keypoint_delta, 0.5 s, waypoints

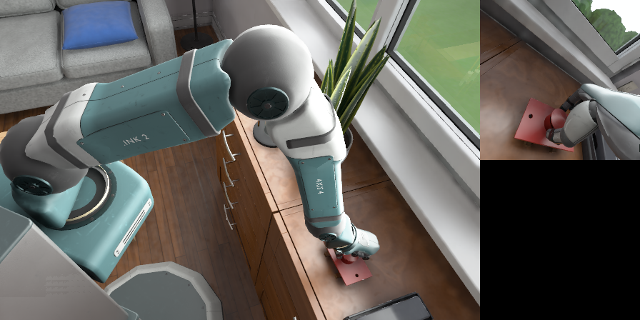R 290 760 282, -1 100 -2, 100 1 -2, 17, tips 15 24 124, 15 67 125, 7 44 66. Base. Camera 810, 3 80 59, 100 -3 0

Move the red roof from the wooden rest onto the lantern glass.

R494491509515501501486500501t501514497i502486496m500500497 B500500499
